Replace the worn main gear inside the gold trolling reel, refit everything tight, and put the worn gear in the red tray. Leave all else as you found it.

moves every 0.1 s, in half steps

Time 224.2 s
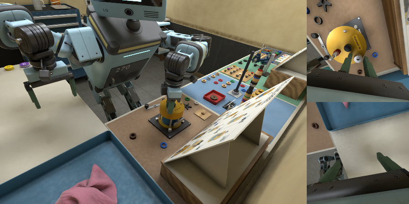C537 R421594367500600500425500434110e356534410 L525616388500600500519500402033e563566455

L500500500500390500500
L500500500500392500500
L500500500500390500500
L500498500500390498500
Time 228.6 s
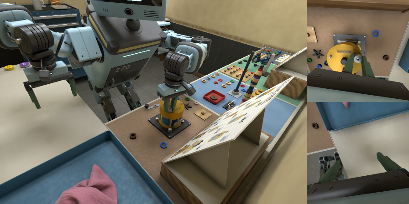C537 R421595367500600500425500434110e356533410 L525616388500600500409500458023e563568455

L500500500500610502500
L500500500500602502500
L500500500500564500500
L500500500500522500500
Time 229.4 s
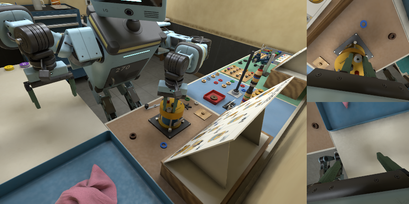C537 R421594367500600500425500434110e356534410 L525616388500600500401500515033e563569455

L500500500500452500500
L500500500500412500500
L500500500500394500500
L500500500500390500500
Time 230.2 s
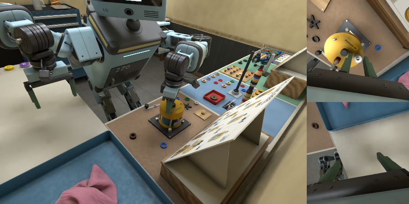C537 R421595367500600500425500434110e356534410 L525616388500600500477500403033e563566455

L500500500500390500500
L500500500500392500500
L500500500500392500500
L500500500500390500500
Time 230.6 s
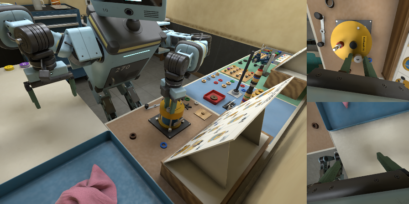C537 R421595367500600500425500434110e356534410 L525616388500600500557500418033e563565455

L500500500500390500500
L500500500500392500500
L500500500502392500500
L500498500502392500500
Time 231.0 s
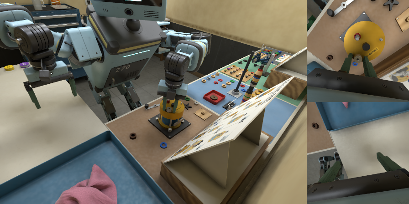C537 R421594367500600500425500434110e356534410 L525616388500600500599500487033e562564455

L500498500500390500500e498484502
L500500500500390498500
L500500500500390498500
L500500500500390500500
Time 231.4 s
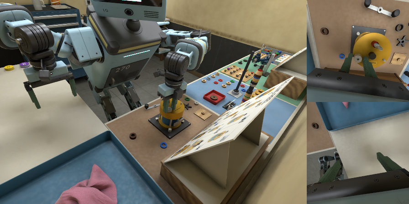C537 R421594367500600500425500434110e356534410 L525616388500600500576500565033e562561456

L500500500500392500500
L500500500500390500500
L500500500500392500500
L500500500500392500500
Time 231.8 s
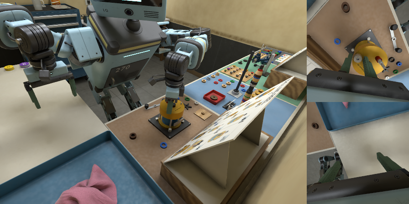C537 R421594367500600500425500434110e356534410 L525616388500600500503500600033e561558456

L500500500500390500500e494480502
L500500500502398500480
L500498500500436500500
L500500500500478500500
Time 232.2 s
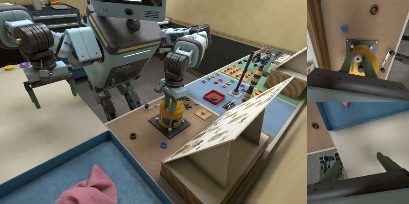C537 R421595367500600500425500434110e356534410 L525616388500600500447500585033e560555456

hold
L500500500500510500500
L500500500500548500500
L500500500500588500500
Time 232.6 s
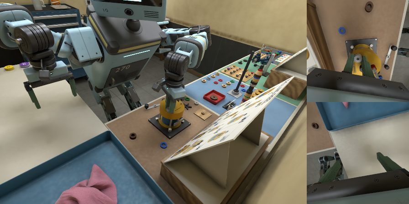C537 R421595367500600500425500434110e356534410 L525616388500600500460500592022e561556456

L500500500500606500500
L500500500500610500500
L500500500500610500500
L500500500500610502500
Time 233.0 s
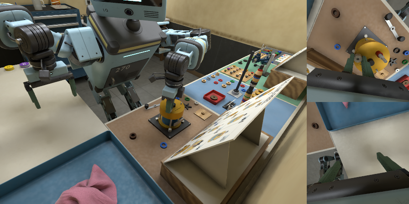C537 R421594367500600500425500434110e356534410 L525616388500600500550500587022e561559456

L500500500500608502500
L500500500500610500500
L500500500498610500500
L500500502498610502500e506506502
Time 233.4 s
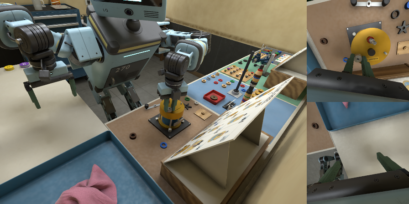C537 R421594367500600500425500434110e356534410 L525616388500600500598500521022e562562455

L500500502500608502500
L500500502500610500500
L500500502500610500500
L500500502500610500500
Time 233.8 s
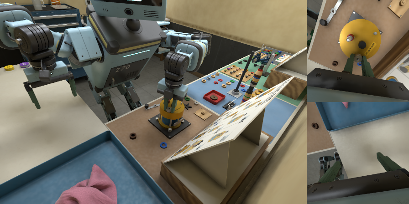C537 R421595367500600500425500434110e356533410 L525616388500600500587500451022e562564455

L500500502500610500500
L500500500500608500500
L500500500500610500500
L502500500500610500500
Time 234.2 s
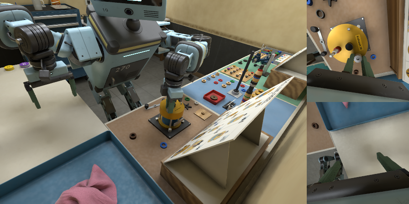C537 R421594367500600500425500434110e356533410 L525616388500600500511500401022e563566455

L502500500500608500500
L502500500500610500500
L502500500500610500500
L500500500500610500500e500500500
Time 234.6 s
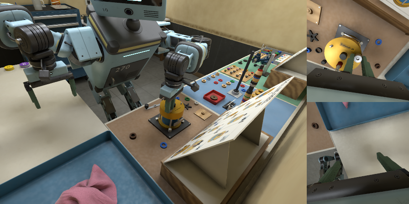C537 R421595367500600500425500434110e356533410 L525616388500600500434500425022e563568455

L500500500500610502500
L500500500500608502500
L500500500500610500500
L500500500500602500500
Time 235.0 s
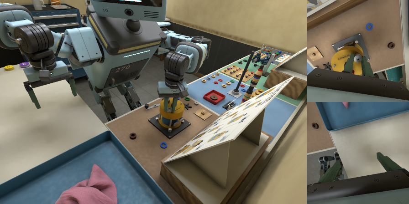C537 R421594367500600500425500434110e356534410 L525616388500600500400500498022e563569455

L500500500500562500500
L500500500500522500500
hold
hold
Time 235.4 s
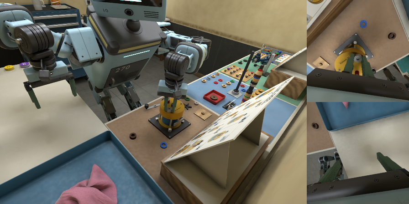C537 R421594367500600500425500434110e356534410 L525616388500600500401500517022e563569455

L500500500500498500511
L500500500500490500500
L500500500500452500500
L500500500500412500500
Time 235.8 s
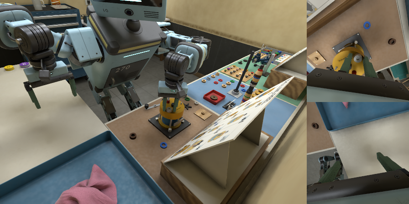C537 R421594367500600500425500434110e356534410 L525616388500600500400500491033e563569455

L500500500500396500500
L500500500500394500500e502490504
L500500500500392500500
L500500500500392500500
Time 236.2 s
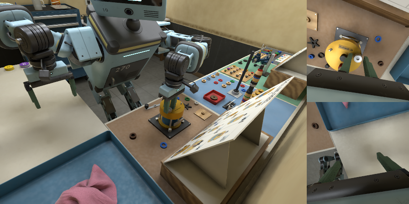C537 R421594367500600500425500434110e356533410 L525616388500600500439500421033e563567455

L500502500500394500500
L500500500500394500500
L500500500500392500500
L500500500500392500500
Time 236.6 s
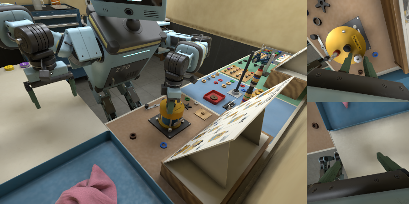C537 R421595367500600500425500434110e356533410 L525616388500600500516500401033e563566455

L500500500500392500500
L500500500500394500500e500486502
L500500500500394500500
L500498500500392500500
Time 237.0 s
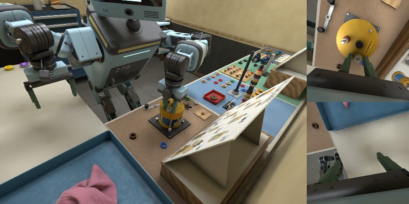C537 R421595367500600500425500434110e356534410 L525616388500600500577500436033e563564455

L500500500502392500500
L502500500502398500479
L500500500500436500500
L500500500500476500500
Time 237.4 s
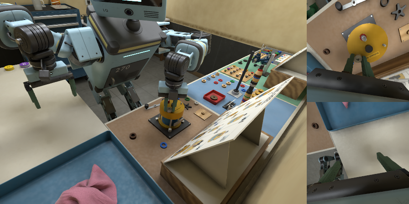C537 R421594367500600500425500434110e356534410 L525616388500600500600500500022e562563455

hold
L500500500500510500500
L500500500500546500500
L500500500500582500500
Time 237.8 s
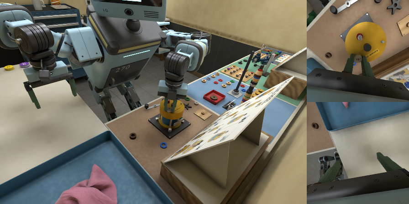C537 R421594367500600500425500434110e356534410 L525616388500600500597500477022e562563455

L500500500498598500500
L500500500498602500500
L500500500500600500500
L500500500500600500500
